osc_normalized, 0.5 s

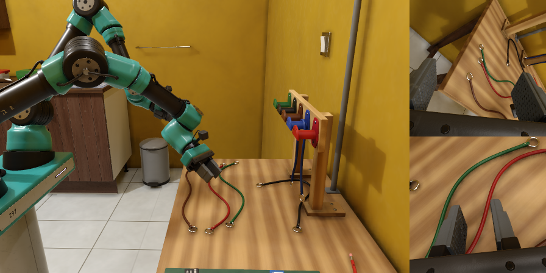R 752 -23 64, 67 -47 -57, -56 -83 1, 32. L 595 301 169, 89 -2 -45, 30 -72 63, 94. Camera 816 -945 514, -9 94 -33, 100 9 -1

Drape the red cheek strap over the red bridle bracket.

[0.050, -0.042, -0.233, 0.000, 0.000, 0.000, 0.31, 0.000, 0.000, 0.000, 0.000, 0.000, 0.000, -1.00]
